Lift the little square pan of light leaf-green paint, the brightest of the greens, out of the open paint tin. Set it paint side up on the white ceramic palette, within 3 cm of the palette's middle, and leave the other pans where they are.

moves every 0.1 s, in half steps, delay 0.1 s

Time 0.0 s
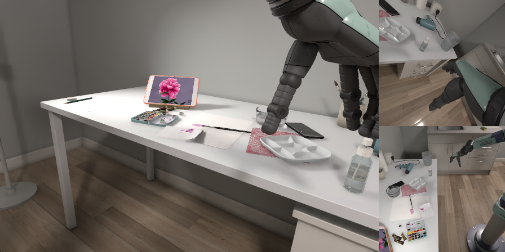C518 R535516317500600500599500517096t515488623i521606624m504606625r487607622l472604602e430417282

hold
Rm500498500
Ri498500500m500481499r500489501l500498501
Ri496500500m500456485r500458494l502476507
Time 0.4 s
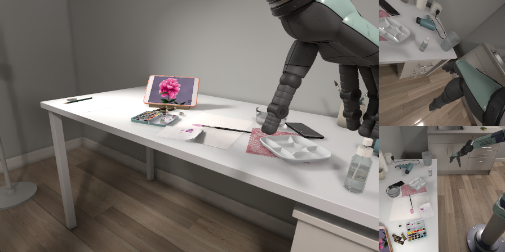C518 R535516317500600500599500517096t515488623i521606624m504601625r487605622l472604603e430417282

Ri495500500m502444462r502436467l506446496
Rm502458456r503448447l507438468
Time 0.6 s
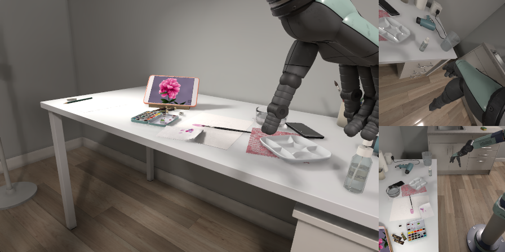C518 R535516317500600500599500517081t515488623i518606624m504562610r488564615l474578609e430417282

Ri498500500m502481468r502475456l504461454
Rl502488462
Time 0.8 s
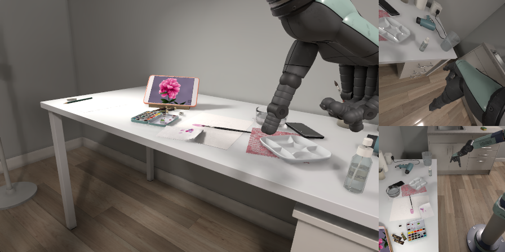C518 R535516317500600500599500517071t515488623i516604624m506544582r490540575l478538577e430417282

Rm500498493
Rt500501500i499499500m500500495r500501495l501500494
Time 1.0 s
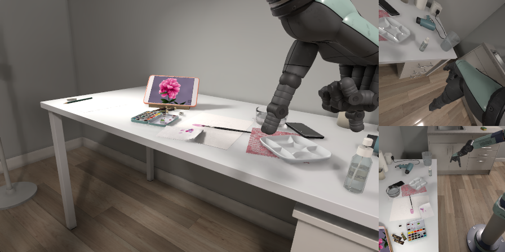C518 R535516317500600500599500517071t515488623i516605624m506543578r490539571l479539562e430417282

R494502515500496500500t500511501i499489501
R483504539500490500500t500514501l500500499
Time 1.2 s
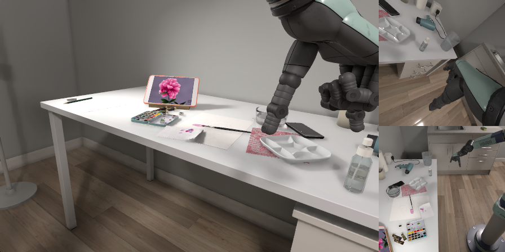C518 R535517318500600500599500517067t515491624i515602625m506544575r490540568l479539560e430417282

R469508574500482500500t500515501i500485501
R457510599500476500500t500513500i500487500
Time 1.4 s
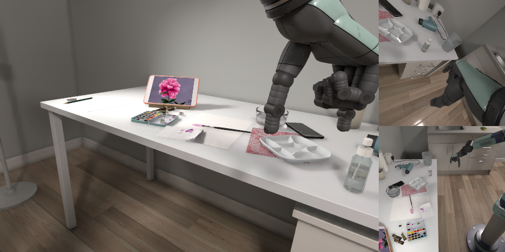C518 R533517322500600500598500521052t515501624i515593625m506544574r490540567l479539560e429417283

R449514618500472500500t500513500i500487500
R445516626500472500500t500513500i500488500
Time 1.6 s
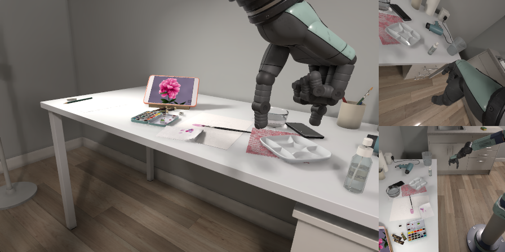C518 R529518332500600500596500528040t515509624i515584625m506544574r490540567l479539560e429417285

R445518629500470500500t500512500i500488500
R445516629500472500500t500510500i500489500
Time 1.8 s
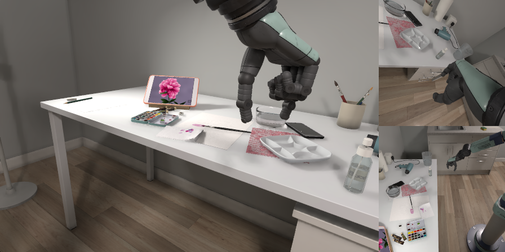C518 R524519342500600500593500536029t515516624i515577625m506544574r490540567l479539560e430417288

R445518626500470500500t500508500i500495500
R445518626500472500500t500502500i500496500
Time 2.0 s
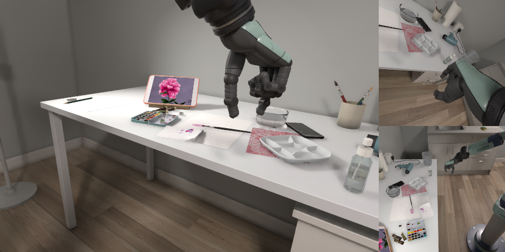C518 R520521353500600499590500544021t515522624i515572625m506544574r490540567l479539560e431418291

R445520626501470502500t500502500
R444520628501470502500t500502499i500495499r500500499e532516536
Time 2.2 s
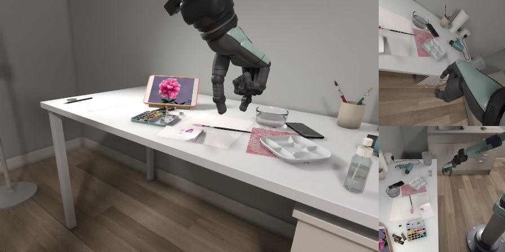C518 R516522363500600499586500551019t515522624i515571625m506544574r490540567l479539560e433419294

R445520626501470502500t500510498i501489498m500500497r500500497l500500498e534518539
R445522626500472500500t500503499i500496499m501500500r500500499l500500499e534520545
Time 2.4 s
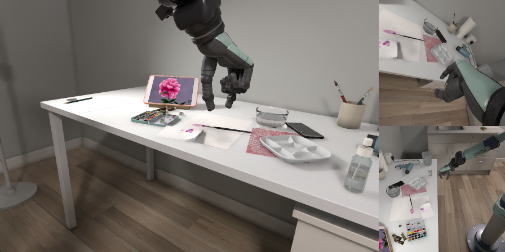C518 R511524374500600500581501558014t515526624i515567625m506543573r490540566l479539559e436420297

R445522626502472499500t501507499i501493499m500500498r500500498l500500498
R445524626502472499500t500495501i499506501m500500502r500500501l501500501
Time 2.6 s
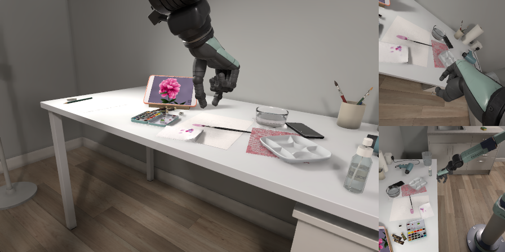C518 R507526384500600499576501565010t515528623i516564624m507543573r490540565l478539558e439422301

R445524626502470499500t500496501
R445526626500470500500
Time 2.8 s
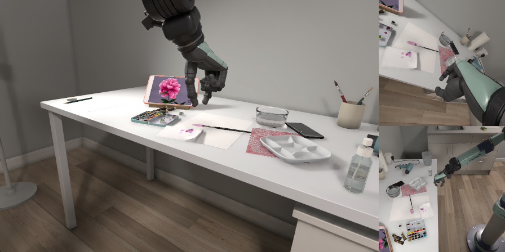C518 R502528395500600500571500571014t515526624i515567625m506543574r490540565l479539559e441424306

R445528626500470500500l500500501
R445528626500472500500
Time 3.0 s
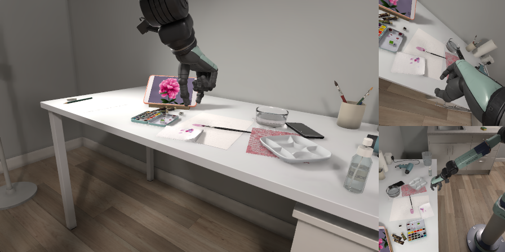C518 R498530405500600499564500577016t515525624i515569625m506543574r490540566l479539559e444427311

R447530625501472502500
R447532625501472502500
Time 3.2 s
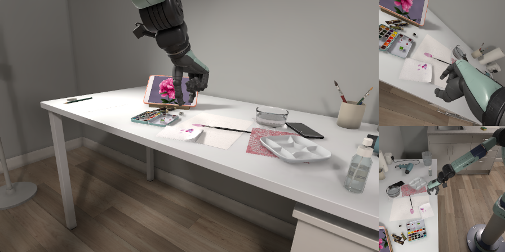C518 R494532416500600499558500582017t515525624i515569625m506543574r490540566l479539560e447431317

R447534622500470500500
R445536624502470499500e536566571
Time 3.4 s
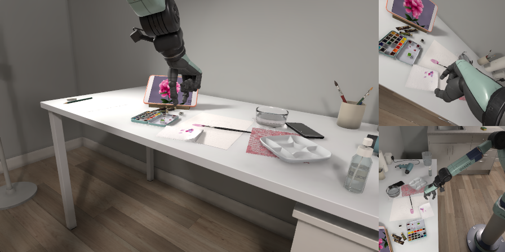C518 R489535426500600499551501586017t515525624i515569625m506543574r490540566l479539560e450435323

R447538622502470499500
R449544621503472500500
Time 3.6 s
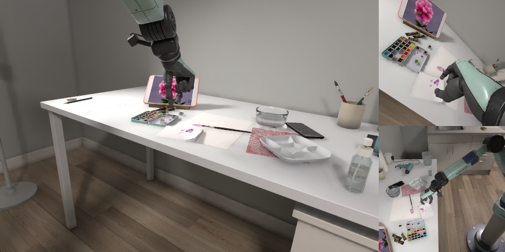C518 R485538436500600499543501590017t515525624i515569625m506543574r490540566l479539560e453441329

R449548618502472499500
R451556611500472500500
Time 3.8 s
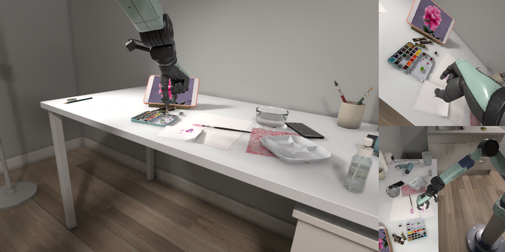C518 R481542446500600500536500593017t515525624i515569625m506543574r490540566l479539560e456448335

R459560592500474500500
R472562567501480502500
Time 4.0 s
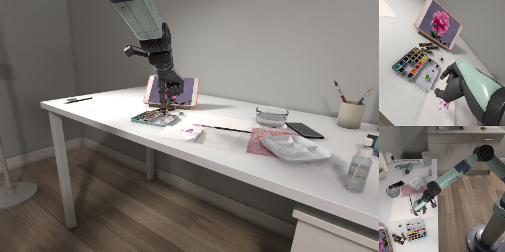C518 R477547455500600499528501596017t515525624i515569625m506543574r490540566l479539560e457456342

R483552539503488500500
R491540520
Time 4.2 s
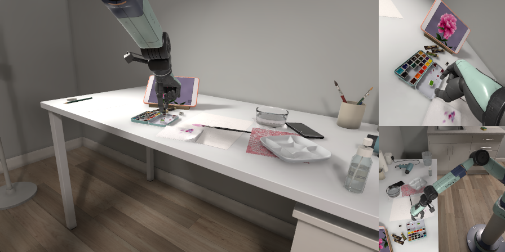C518 R475552459500600499524501597017t515525624i515569625m506543574r490540566l479539560e459461345

R496524508502498499500
hold
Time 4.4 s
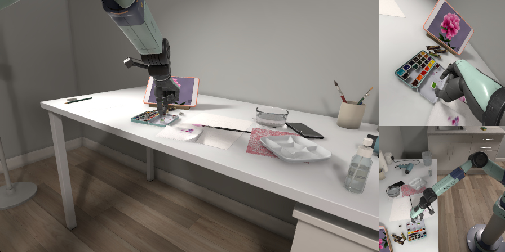C518 R475554460500600500523500597017t515525624i515569625m506543574r490540566l479539560e459463346

hold
hold
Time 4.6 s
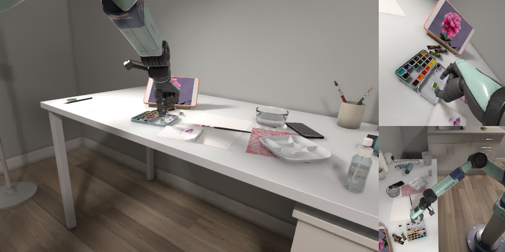C518 R475555460500600500523500597017t515525624i515569625m506543574r490540566l479539560e459463347

Rt500501500
R502502499t500503500i500498500
R500508497t500509498i501492498m500500498r500500498l500500498
R500512497t500503500i500497500m500500499r501500500l500500499
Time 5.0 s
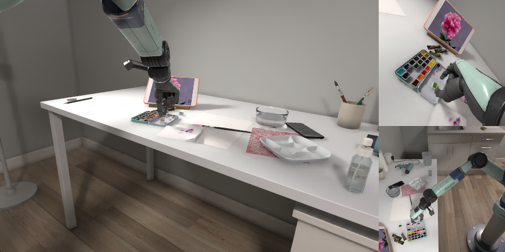C518 R475555460500600500523500597014t515526624i515568625m506543574r490540566l479539560e459463346

R499514498t501508498i501492498m500500498r500500498l500500498
R499514498t500496501i499503501m500500501r500500501l500500501
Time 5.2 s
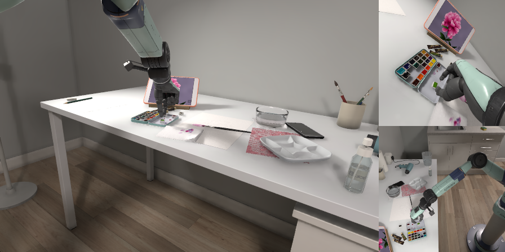C518 R475556460500600500523500597009t515530623i516565624m506543573r490540565l478539558e459463347

R499516498
R499516498m500500502
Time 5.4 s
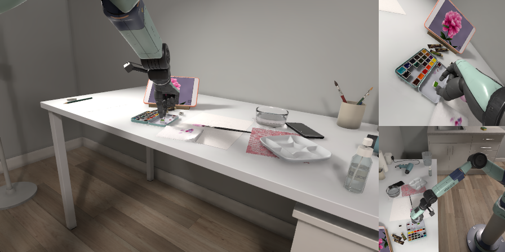C518 R475557460500600500523500597008t515531623i516564624m506543573r490540565l478539559e459463347

R499516498
R499516498l501500500
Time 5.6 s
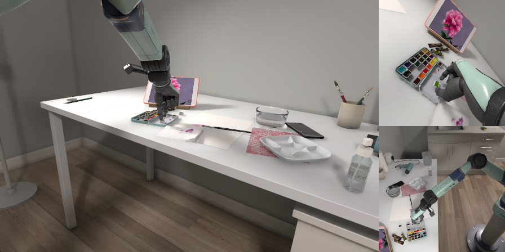C518 R475558459500600500523500597013t515527624i515567625m506543574r490540566l478539559e459464347

R500516500
R500516500
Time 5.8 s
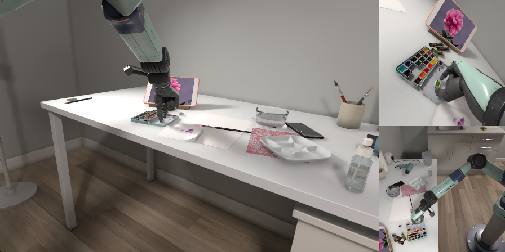C518 R475560459500600500523500597013t515527624i515567625m506543574r490540566l479539559e459465348

R500514500
R500514500
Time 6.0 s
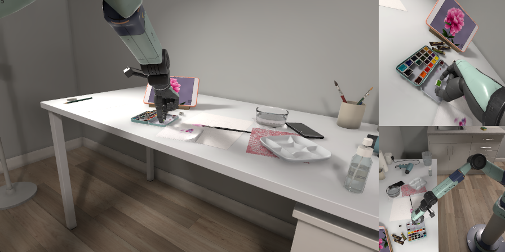C518 R475561459500600500523500597013t515527624i515567625m506543574r490540566l479539559e459465348

R500514500
R500516500
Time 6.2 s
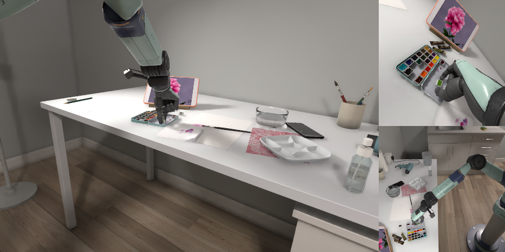C518 R475562459500600500523500597013t515526624i515567625m506543574r490540566l479539559e459465348

R500500500
Ri500502501
hold
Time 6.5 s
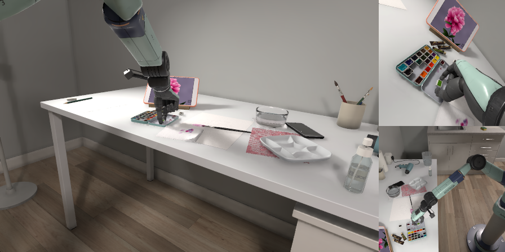C518 R475562460500600500523500597014t515526624i515566625m506543574r490540566l479539559e459465348

hold
hold
Ri500502500
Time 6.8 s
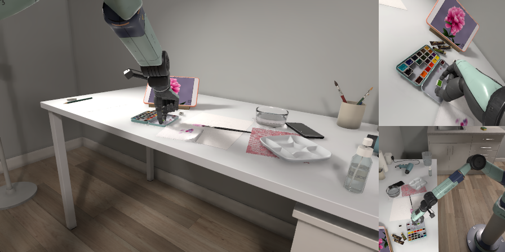C518 R475562459500600500523500597014t515527624i515567625m506543574r490540566l479539559e459465348

Rt500504500i500495500
R500502500
Rt500504500
Rt500504500i501493499
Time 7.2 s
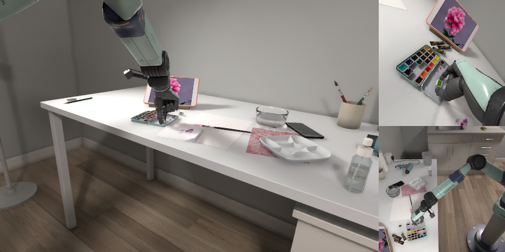C518 R475562460500600500523500597009t515530624i515564626m506543574r490540566l479539559e459465348

Ri501493500
Rt500500499i500497499
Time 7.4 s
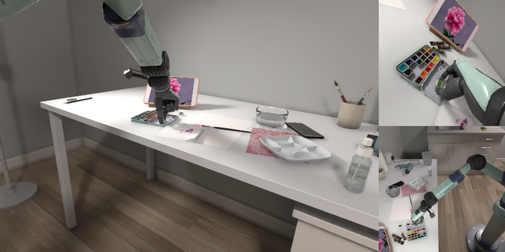C518 R475562460500600500523500597007t515530624i515562626m506543574r490540566l479539559e459465348

Rt501505498i501494498m500500499r500500499
Rt501510497i502491496m500500497r500500497l500500498
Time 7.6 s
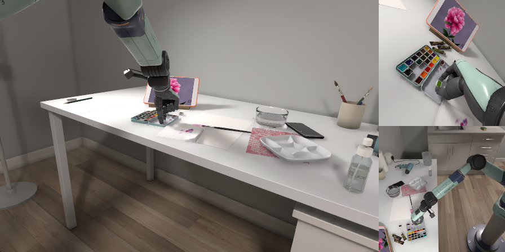C518 R475562460500600500523500597008t515530624i515561626m506543574r490540566l479539559e459465348

Rt501512497i502490497
Rm500500497r500500497l501500497
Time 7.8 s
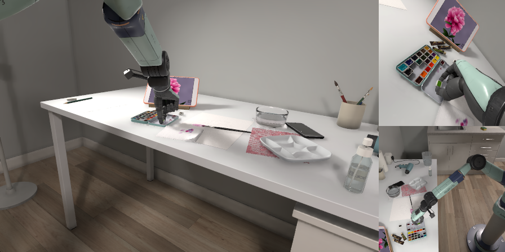C518 R475562459500600500523500597006t515531624i516560625m506543573r490540564l479539558e459465348

R500494500m500500497r500500497
R500482500i501490497m500500497l501501498
